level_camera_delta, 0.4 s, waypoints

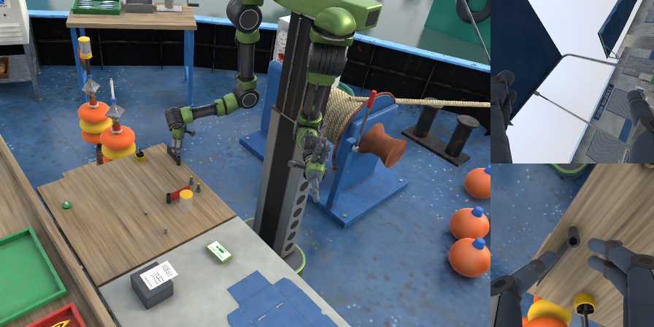R -202 1279 1662, 0 100 0, -18 0 -98, 35, tips 0 -27 145, 12 26 146, -12 25 146. L 287 747 914, -10 -58 -81, -7 81 -58, 126, tips 0 75 145, 12 -74 147, -12 -74 147. Base. Camera 2178, 6 63 78, 100 -10 0

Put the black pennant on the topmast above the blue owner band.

R501550500500501500501t500500500i500500500m500500500 L500500500 B500500500
